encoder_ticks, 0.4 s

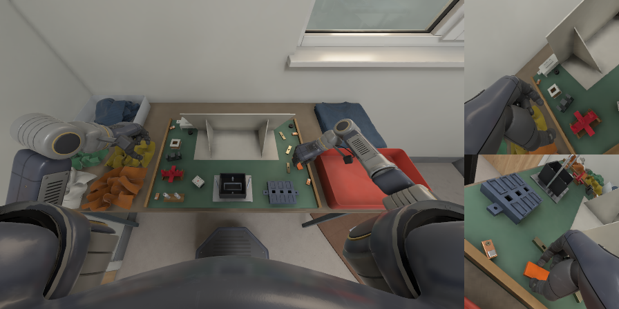R joints 61 58 -86 59 98 -86 -106, 447 -317 824, 0 1 -100, -16 99 1, 12, tips 15 26 125, 15 61 125, 6 44 71, -10 40 63, -21 40 57. L joints 86 55 -67 129 60 -92 17, 386 291 1050, 0 0 -100, -99 14 0, 28, tips 15 -17 124, 15 -76 126, 6 -44 74, -10 -40 66, -21 -39 60. Torso joints 627. Base. Head 0 58. Camera 101 0 1473, 53 0 -85, 0 -100 0
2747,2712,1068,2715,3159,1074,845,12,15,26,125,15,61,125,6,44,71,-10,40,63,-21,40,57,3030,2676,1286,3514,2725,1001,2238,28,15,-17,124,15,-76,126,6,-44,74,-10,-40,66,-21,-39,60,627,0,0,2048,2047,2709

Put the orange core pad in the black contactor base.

2750,2714,1071,2722,3161,1069,850,0,16,35,123,16,56,124,6,44,67,-10,41,60,-21,40,54,3031,2676,1287,3514,2726,1001,2238,27,15,-17,124,15,-77,126,6,-44,74,-10,-40,66,-21,-39,60,627,0,0,2048,2047,2709
